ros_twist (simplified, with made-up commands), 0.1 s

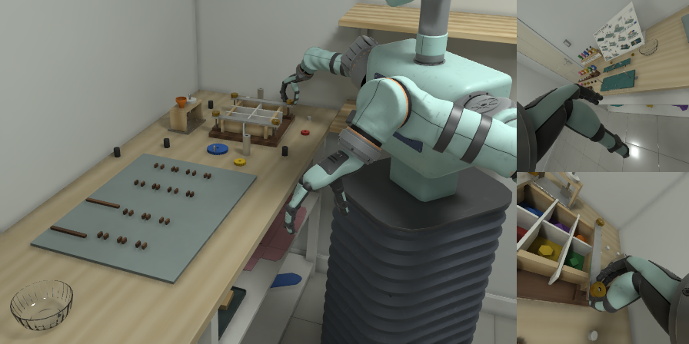R -55 -760 89, -1 2 -100, 33 -94 -3, 29, tips 11 19 104, 20 61 105, 5 60 105. L 483 315 361, 0 0 -100, -100 0 0, 81, tips 13 10 103, 18 -89 104, 3 -90 105. Base. Camera 876 921 828, -38 -79 -48, -91 42 2

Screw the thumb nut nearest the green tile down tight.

right_twist: {linear: {x: 0.000, y: 0.000, z: 0.000}, angular: {x: -0.03, y: -0.02, z: 1.76}}
right_gripper: {position: 0.030}
right_thumb: {thumb_x: 0.000, thumb_y: 0.000, thumb_z: 0.000}
right_index: {index_x: 0.000, index_y: 0.000, index_z: 0.000}
right_middle: {middle_x: 0.000, middle_y: 0.000, middle_z: 0.000}
left_twist: {linear: {x: 0.000, y: 0.000, z: 0.000}, angular: {x: 0.00, y: 0.00, z: 0.00}}
left_gripper: {position: 0.081}
left_thumb: {thumb_x: 0.000, thumb_y: 0.000, thumb_z: 0.000}
left_index: {index_x: 0.000, index_y: 0.000, index_z: 0.000}
left_middle: {middle_x: 0.000, middle_y: 0.000, middle_z: 0.000}
cmd_vel: {linear: {x: 0.000, y: 0.000}, angular: {z: 0.00}}
